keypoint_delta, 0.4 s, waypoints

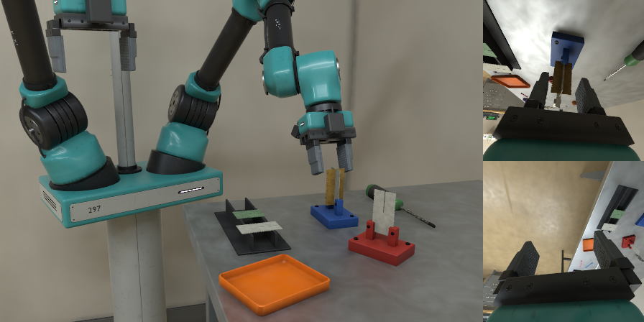R -225 6 685, 0 100 0, 81 0 58, 94. L 171 202 810, 10 92 -38, 97 0 24, 48. Camera 303, 0 23 97, 100 0 0

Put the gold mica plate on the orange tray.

R500500500 L501520493
